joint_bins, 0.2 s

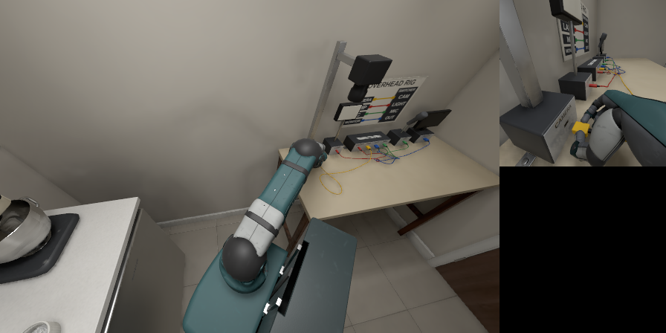R joints 95 64 75 -14 59, 32 -773 896, 47 -52 -71, -74 -67 0, 7, tips 16 30 107, 18 61 109, 7 45 62. Torso joints 677. Base. Head -59 47. Camera -19 104 1629, 36 -59 -73, -86 -52 0

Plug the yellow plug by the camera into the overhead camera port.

127 131 121 132 127 0 128 128 128 128 128 128 128 128 128 128 128 128 128 128 128
